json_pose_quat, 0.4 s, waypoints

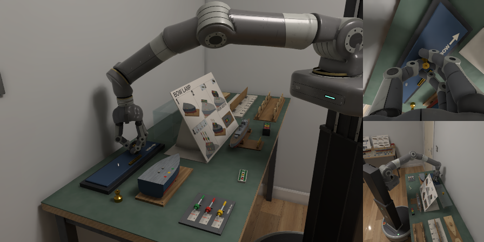R 644 -356 854, -8 2 -100, -96 25 8, 6, tips 0 -11 174, 30 -2 174, 0 19 178, -30 -2 174. Base. Camera 820 664 1334, -33 -88 -35, -93 36 -2
{"arm": {"position": [0.644, -0.356, 0.854], "rotation": [0.025, 0.611, -0.791, -0.029], "gripper": 0.006, "thumb": [0.000, -0.011, 0.174], "index": [0.030, -0.002, 0.174], "middle": [0.000, 0.019, 0.178], "ring": [-0.030, -0.002, 0.174]}, "base": [0.000, 0.000, 0.000]}

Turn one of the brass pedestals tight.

{"arm": {"position": [0.641, -0.357, 0.843], "rotation": [0.014, 0.381, -0.924, -0.032], "gripper": 0.000, "thumb": [0.000, 0.004, 0.167], "middle": [0.000, 0.002, 0.173], "ring": [-0.030, -0.001, 0.174]}}
